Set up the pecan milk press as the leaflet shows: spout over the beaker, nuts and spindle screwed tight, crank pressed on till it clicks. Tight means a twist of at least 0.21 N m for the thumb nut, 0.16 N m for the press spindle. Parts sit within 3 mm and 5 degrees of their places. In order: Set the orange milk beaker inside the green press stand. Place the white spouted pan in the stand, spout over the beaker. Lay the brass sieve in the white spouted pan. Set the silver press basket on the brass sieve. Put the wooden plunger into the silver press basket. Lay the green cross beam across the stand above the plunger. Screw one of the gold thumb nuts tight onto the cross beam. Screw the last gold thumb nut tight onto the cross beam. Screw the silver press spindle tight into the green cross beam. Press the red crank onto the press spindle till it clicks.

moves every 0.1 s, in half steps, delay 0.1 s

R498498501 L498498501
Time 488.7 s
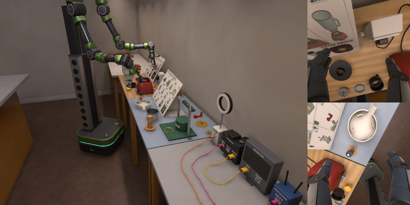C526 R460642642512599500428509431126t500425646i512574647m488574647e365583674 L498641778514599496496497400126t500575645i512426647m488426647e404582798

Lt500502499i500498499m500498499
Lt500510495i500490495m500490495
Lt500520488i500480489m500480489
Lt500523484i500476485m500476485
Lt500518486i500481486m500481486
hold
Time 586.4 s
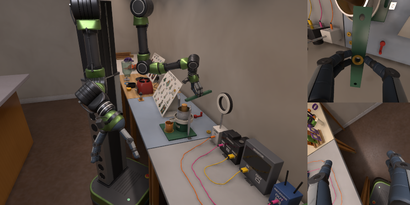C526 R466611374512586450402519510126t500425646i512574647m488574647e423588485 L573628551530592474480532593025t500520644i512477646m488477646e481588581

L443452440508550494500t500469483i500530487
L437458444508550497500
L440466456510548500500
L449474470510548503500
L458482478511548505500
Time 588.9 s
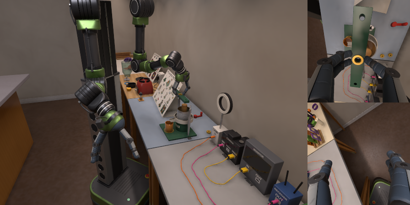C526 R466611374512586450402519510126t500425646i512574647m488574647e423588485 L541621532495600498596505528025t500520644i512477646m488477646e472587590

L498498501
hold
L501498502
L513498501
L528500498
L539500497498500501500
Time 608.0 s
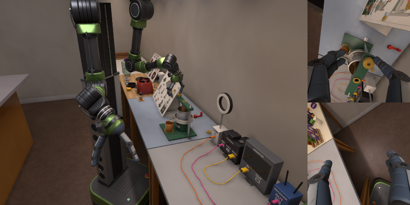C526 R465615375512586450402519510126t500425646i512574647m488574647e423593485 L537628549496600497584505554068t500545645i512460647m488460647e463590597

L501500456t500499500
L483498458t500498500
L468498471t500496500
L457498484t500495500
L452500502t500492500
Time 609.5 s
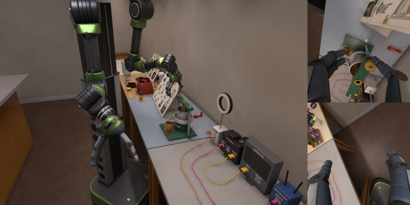C526 R465615375512586450402519510126t500425646i512574647m488574647e423593485 L536628550496600497584505555067t500544646i512460647m488460647e461589599

Lt500502499
hold
Lt500498500
Lt500497500
hold
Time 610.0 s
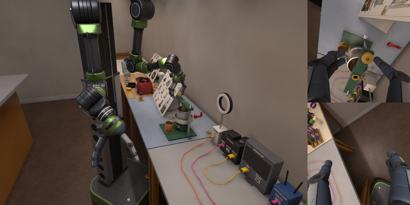C526 R466615374512586450402519510126t500425646i512574647m488574647e423593485 L538628548496600497584505554067t500544645i512460647m488460647e463590597

Lt500497500
Lt500496500
L500500493
L501500480t500496501
L496500466
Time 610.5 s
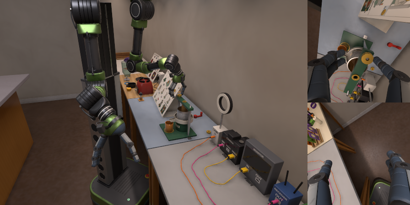C526 R466615374512586450402519510126t500425646i512574647m488574647e423593485 L538628547496600498584505554067t500544645i512460647m488460647e464590596

L487498460t500495500
L475500464t500493500
L460500474t500491500
L452500490
L448500510t500489499
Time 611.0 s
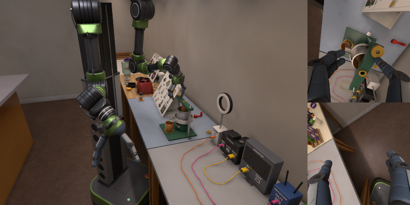C526 R466615374512586450402519510126t500425646i512574647m488574647e423593485 L534628540497600497585504553066t500543646i512460647m488460647e467590597

L456500528t500493499
L468500542
L489500544t500503500
L508500543t500505500
L524500534t500505500
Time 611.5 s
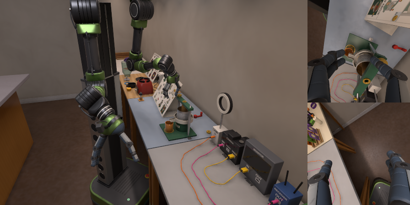C526 R465615375512586450402519510126t500425646i512574647m488574647e423593485 L529628548496600497584505554059t500536645i512460647m488460647e461588603

L534500525t500505500
L544500511t500507501
L547500494t500508501
L543498477t500508501
L531498461t500504500
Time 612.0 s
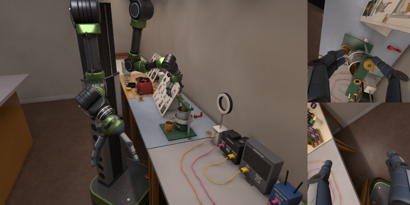C526 R465615375512586450402519510126t500425646i512574647m488574647e423593485 L537628549496600497584505554068t500545646i512460647m488460647e462589598

L512500455
L492500457t500499500
L475498464t500497500
L461498479t500495500
L454498493t500493500
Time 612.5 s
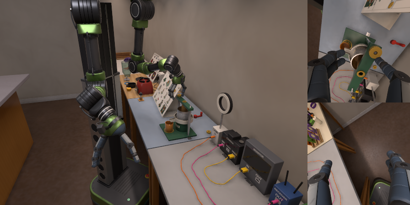C526 R466615374512586450402519510126t500425646i512574647m488574647e423593485 L536628541496600497584504553072t500549646i512460647m488460647e467591596

L451500510t500491500
L456500528t500491499
L466502546
L486500549
L508500546t500502500
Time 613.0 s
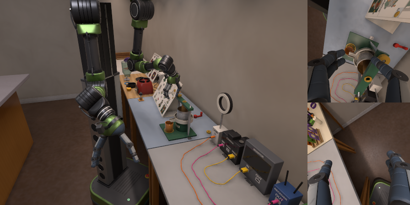C526 R465615375512586450402519510126t500425646i512574647m488574647e423593485 L528628546496600497584505553061t500538645i512460647m488460647e462589603

L525500536t500503501
L537500525t500504501
L543500509t500506501
L545500495t500508501
L542500476t500508500
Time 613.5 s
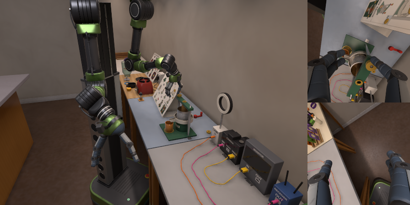C526 R465615374512586450402519510126t500425646i512574647m488574647e423593485 L534628550496600498584505555064t500541646i512460647m488460647e461589600

L531500461t500504500
L512500455
L492500457t500498500
L475498464t500497500
L460498477t500495500
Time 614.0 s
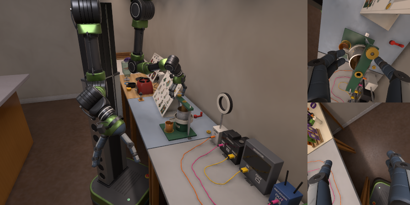C526 R466615374512586450402519510126t500425646i512574647m488574647e423593485 L537628542496600498584505554071t500548646i512460647m488460647e467591596

L454498493t500494500
L451500510t500491500
L457500530t500492500
L466502546t500495499
L486500549t500499500
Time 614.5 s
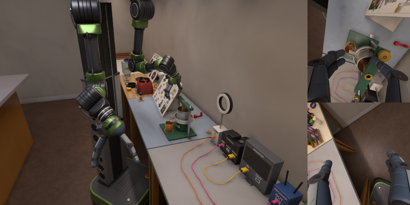C526 R465615374512586450402519510126t500425646i512574647m488574647e423593485 L529628543496600497585504553061t500538645i512460647m488460647e464589602

L506500547t500501500
L525500536t500503500
L537500525t500504500
L543500509t500506500
L544500493t500508501
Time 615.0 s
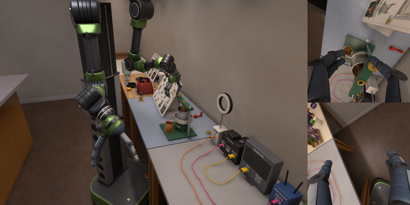C526 R465615374512586450402519510126t500425646i512574647m488574647e423593485 L533628550495600498584505555061t500538645i512460647m488460647e460588601

L540500484t500508501
L527500483t500504500
hold
Lt500499500
Lt500497500
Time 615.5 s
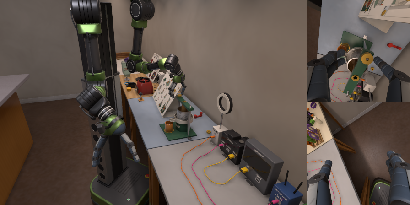C526 R466615374512586450402519510126t500425646i512574647m488574647e423593485 L538628548496600497584505554068t500545645i512460647m488460647e463590597

hold
Lt500496500
hold
L500500493t500496500
L502500479t500496500
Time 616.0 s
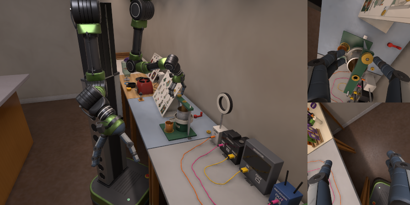C526 R466615374512586450402519510126t500425646i512574647m488574647e423593485 L538628548496600497584505554067t500544646i512460647m488460647e463590597

L497500468
L487500460t500495500
L474500462t500493500
L461500471
L452500490t500490500
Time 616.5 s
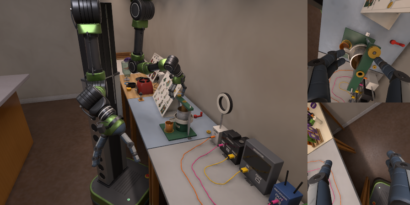C526 R466615374512586450402519510126t500425646i512574647m488574647e423593485 L536628541497600497585504553069t500546646i512460647m488460647e467591596

L448500510t500489499
L456500528
L470500541
L489500544498498501500t500503500
L508500543t500505501
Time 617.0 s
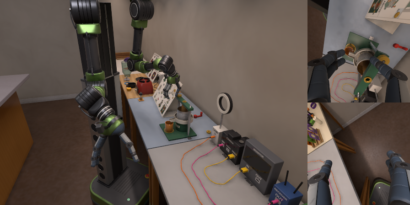C526 R465615374512586450402519510126t500425646i512574647m488574647e423593485 L528628545496600497584505554059t500536645i512460647m488460647e463589603

L522500536t500505501
L534500525t500505501
L542500512t500508501
L548500496t500509500
L543500477t500510500
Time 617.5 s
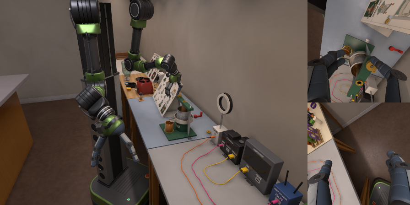C526 R465615374512586450402519510126t500425646i512574647m488574647e423593485 L534628550495600497583505555064t500541646i512460647m488460647e460589600

L533500460
L512500455
L493498456t500499500
L481498467t500497500
Lt500496500
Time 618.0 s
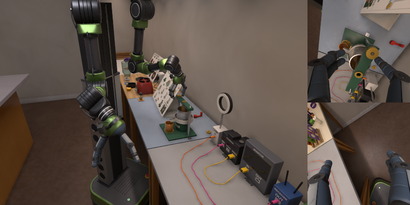C526 R466615374512586450402519510126t500425646i512574647m488574647e423593485 L537628542496600497584505554070t500547645i512460647m488460647e467591595

Lt500495500
Lt500492500
Lt500491500
Lt500489500
Lt500488500
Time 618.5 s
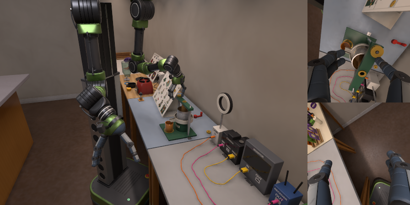C526 R466615374512586450402519510126t500425646i512574647m488574647e423593485 L537628541496600497584505553069t500546645i512460647m488460647e467591596

L496500498t500499500i500505500m500505500
L502500489t500502500
L519500499500490500500t500505500i500505500m500505500
L540498523500476500500i500505500m500505500
L546500551502464499500i500505500m500505500
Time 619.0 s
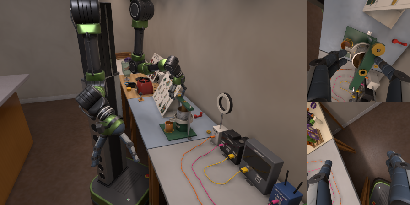C526 R465615374512586450402519510126t500425646i512574647m488574647e423593485 L539628541496600497582505557065t500547646i512465647m488465647e469591593

L528502568505458494500i500505500m500505500
L508502563507452493500i500505500m500505500
L497502544507446493500i500505500m500506500
L495500521505452497500i500505500m500506500
Li500505500m500506500
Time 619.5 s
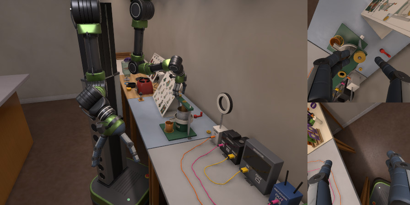C526 R465615374512586450402519510126t500425646i512574647m488574647e423593485 L542629551500600500556500583057t500548646i512473647m488474647e468591592

Li500505500m500506500
L500500503500496500500i500505500m500506500
Li500505500m500506500
Li500505500m500506500
Li500505500m500506500
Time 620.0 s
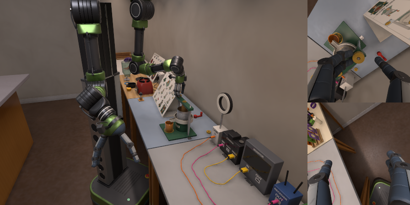C526 R466615374512586450402519510126t500425646i512574647m488574647e423593485 L542629551500600500554500584050t500548646i512480647m488481647e469591591

L498498501i500505500m500501499
Li500505500
Lt500495500i500503499m500506498
Lt500481498i500512495m500516495
Lt500465492i500523489m500526489
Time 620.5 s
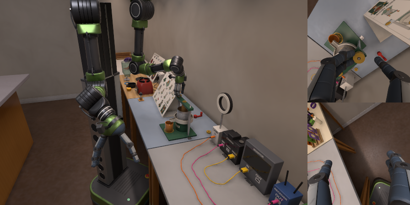C526 R466615374512586450402519510126t500425646i512574647m488574647e423593485 L542629550500600500554500584034t500536645i512485646m488485646e469591591

L501500504500524500500t500460486i500530484m500532483
L500500507500566500500t500473489
L502500510500608500500t500475489i500535483m500536482
L502502510500632500500i500533484
L502502510499642498500
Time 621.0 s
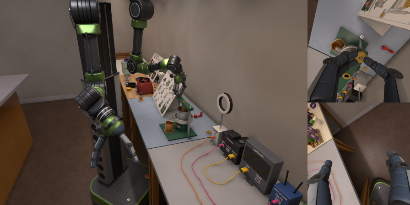C526 R465615374512586451402519510126t500425646i512574647m488574647e423592485 L541628550499600499586502551012t500520641i512491645m488492646e462590596

L507504510500644497500t500475488i500532482
L510504508499620496500
L512504506498578494500
hold
L512504504499516496500
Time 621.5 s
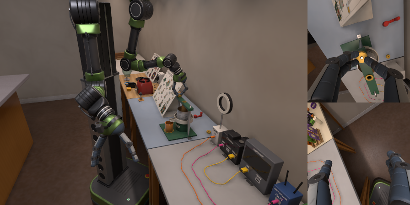C526 R465615374512586450402519510126t500425646i512574647m488574647e423593485 L540628551499600499598501482011t500521642i512492646m488494646e452587598

hold
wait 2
Li500530482
L513502501t500482493i500519489m500519488
L513500501t500498501i500495499m500494498
L514494500t500510504i500478501m500476500
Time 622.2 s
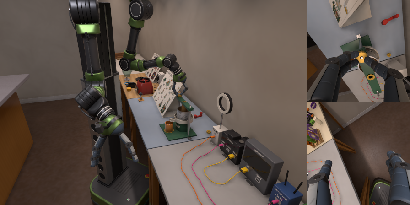C526 R465615374512586450402519510126t500425646i512574647m488574647e423593485 L541628551499600499598500480012t500520642i512491645m488492646e452587598

L526478492t500514504i500475501m500474500
L537462479497502500500t500516503i500478500m500476500
L562454459494500502500t500506501i500491500m500490500
L582460443488500504500t500501500i500498500m500498500
L599492433483498504500m500502501
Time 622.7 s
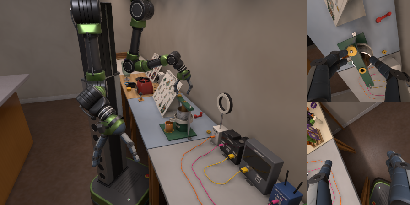C526 R466615374512586450402519510126t500425646i512574647m488574647e423593485 L550622545499600497598500479051t500534646i512466646m488466646e462590592

L608526432478498503500
L605562437478498503500i500501500
L596586445481498504500
L585604450
L576614454494498499500
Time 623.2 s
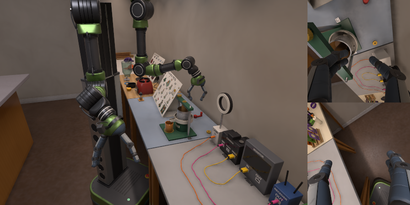C526 R466615374512586450402519510126t500425646i512574647m488574647e423593485 L573636531495599484598501480049t500534646i512467646m488467647e479593582

L572620457502498496500
L568624457508498494500
L566622459511500495500
L561616462512500496500
L551606469
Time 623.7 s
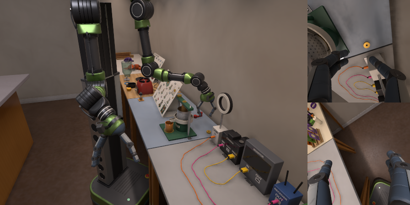C526 R466615374512586450402519510126t500425646i512574647m488574647e423593485 L587660522497599489598501481049t500534646i512467646m488468647e495591574

L539592475505500497500
L522572487
L510552493
L502534499
L500522500
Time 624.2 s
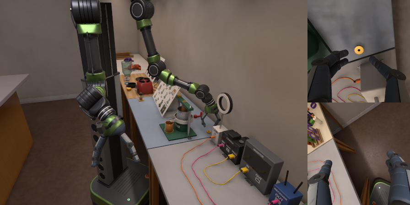C526 R466615374512586450402519510126t500425646i512574647m488574647e423593485 L591673520498600491598500481049t500534646i512467646m488468647e504589568

hold
hold
hold
hold
L498518504503500500500t500496500i500504500m500505500
L498536504t500495500i500505500
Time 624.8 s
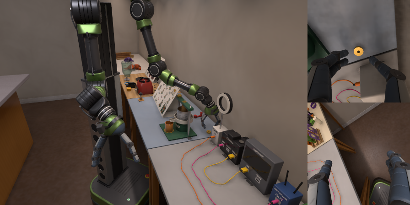C526 R466615374512586450402519510126t500425646i512574647m488574647e423593485 L591674520499600491598500481049t500534646i512468646m488468647e504588568

L498546501t500495500i500505500m500506500
L500544500t500495500i500505500m500506500
L498532501t500495500i500505500m500506500
L500520503t500495500i500505500m500506500
Lt500495500i500505500m500506500
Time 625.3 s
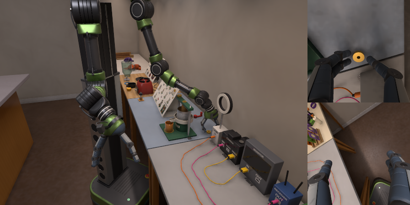C526 R466615374512586450402519510126t500425646i512574647m488574647e423593485 L591683520498600492598500481031t500525646i512476646m488477647e508587565

Lt500495500i500505500m500506500
Lt500495500i500505500m500506500
L498500501t500499500i500505500m500501500
Li500505500
Li500502500
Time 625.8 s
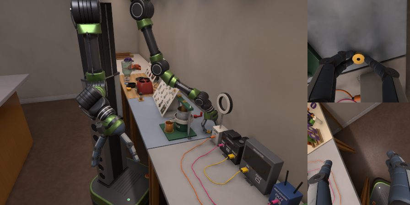C526 R466615374512586450402519510126t500425646i512574647m488574647e423593485 L591683520498600492598500481024t500522646i512482647m488481647e509587565

Lt500492498i500503499m500507498
Lt500487496i500506498m500511497
L498484501t500486495i500507497m500511496
L498458501500496500500i500508497
L494426502497488500500m500511496
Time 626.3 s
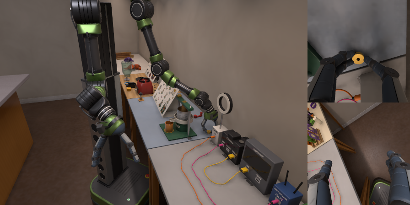C526 R466615374512586450402519510126t500425646i512574647m488574647e423593485 L591680520498600492598500482020t500520645i512482646m488482647e507587566

L487402502496480501500i500509497m500512496
L477386502491472501500t500487496i500510497m500513496
L468382503488466501500t500486495i500511496m500514495
L461382503488462501500t500484494i500512495m500515494
L453384503488458501500m500515495
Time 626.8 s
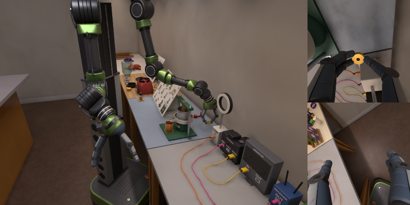C526 R465615374512586450402519510126t500425646i512574647m488574647e423593485 L586657520501599485600500503020t500520645i512483646m488482647e496591572

L450386501490456500500
L444388500494454499500
L439390496500454500500
L437392493504454502500
L434394485508454504500
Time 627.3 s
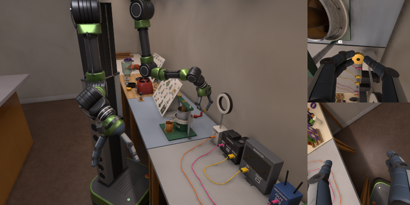C526 R466615374512586450402519510126t500425646i512574647m488574647e423593485 L576637519506598484595500532020t500520645i512483646m488482647e488592575

L428396474511456505500
L425402462512458506500
L422414452510462508500
L428434450507468507500
L439460455505476504500
